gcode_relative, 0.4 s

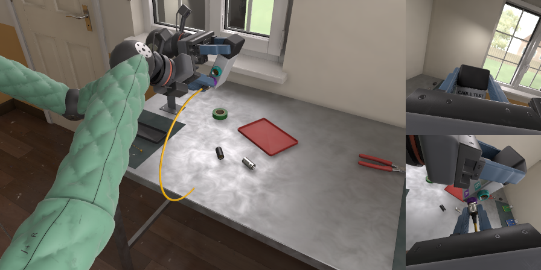R 843 52 1208, 77 40 -50, 64 -43 64, 20. L 911 86 1290, 78 -60 17, -61 -79 7, 60. Camera 732 -643 1578, 12 79 -60, 99 -15 0

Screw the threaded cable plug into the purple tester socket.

T1 G91 G1 X0.3 Y0.1 Z0.2 A12.8 B15.8 C0.1 S0.0
T2 G91 G1 X0.0 Y-0.3 Z0.0 A0.0 B0.0 C0.0 S49.8
